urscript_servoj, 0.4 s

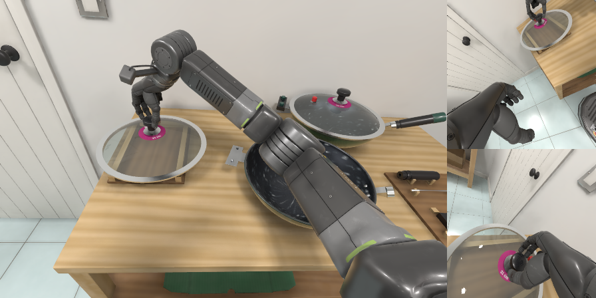R joints 87 24 -51 68 58 -81 12, 678 -145 125, 0 0 -100, 93 38 0, 41, tips 23 18 124, 20 76 126, -1 73 126, -10 42 62, -22 41 56. L joints 96 55 -52 114 90 -107 36, 422 240 202, -25 9 -96, -91 33 26, 67, tips 15 -6 124, 21 -88 126, 4 -87 125, -12 -88 122, -27 -87 110. Torso joints 205. Base. Head -30 33. Camera 138 -44 460, 65 -42 -64, -50 -87 7
servoj([1.5119, 0.4162, -0.8963, 1.1899, 1.0116, -1.4058, 0.2049]) # right
rq_move(145) # right
set_thumb([0.023, 0.018, 0.124]) # right
set_index([0.020, 0.076, 0.126]) # right
set_middle([-0.001, 0.073, 0.126]) # right
set_ring([-0.010, 0.042, 0.062]) # right
set_little([-0.022, 0.041, 0.056]) # right
servoj([1.6737, 0.9623, -0.9033, 1.9830, 1.5780, -1.8642, 0.6342]) # left
rq_move(78) # left
set_thumb([0.015, -0.006, 0.124]) # left
set_index([0.021, -0.088, 0.126]) # left
set_middle([0.004, -0.087, 0.125]) # left
set_ring([-0.012, -0.088, 0.122]) # left
set_little([-0.027, -0.087, 0.110]) # left
set_torso([0.205])
set_base([0.000, 0.000, 0.0000])
set_head([-0.5236, 0.5775])

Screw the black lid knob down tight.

rq_move(163) # right
set_thumb([0.007, 0.023, 0.124]) # right
set_index([0.032, 0.066, 0.125]) # right
set_middle([0.014, 0.074, 0.125]) # right
set_little([-0.021, 0.041, 0.055]) # right
set_index([0.021, -0.088, 0.125]) # left
set_middle([0.004, -0.088, 0.125]) # left
set_little([-0.028, -0.090, 0.108]) # left
set_base([0.000, 0.000, 0.0002])
